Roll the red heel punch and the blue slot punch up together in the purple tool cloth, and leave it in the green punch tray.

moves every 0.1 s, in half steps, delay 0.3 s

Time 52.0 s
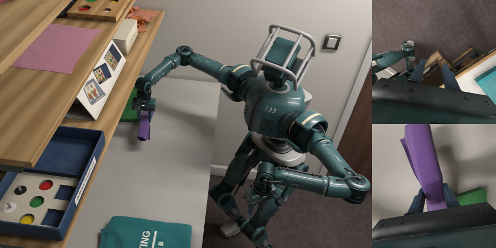C540 R457796622500600500400500504041e508735677 L582789476499600500411499455040e656736464

R455498593500490500500
R454498594500490500500e502500504
R455500593502492501500e498498499
R454498592502492501500e491498489
R455498593502490501500e483498482
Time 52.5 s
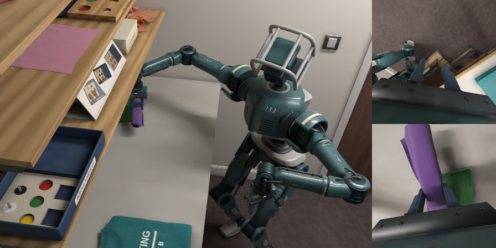C540 R447797644500600500400500497041e511737681 L582789476499600500411499455040e656736464

R455500593502490501500e480498472
R459500588502490501500
R474498554
R491496518
hold
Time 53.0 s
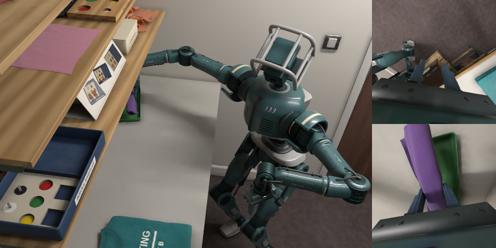C540 R434798672500600500401500488041e507737675 L582789476499600500411499455040e656736464

hold
hold
hold
R501500498
R503524499500502500500
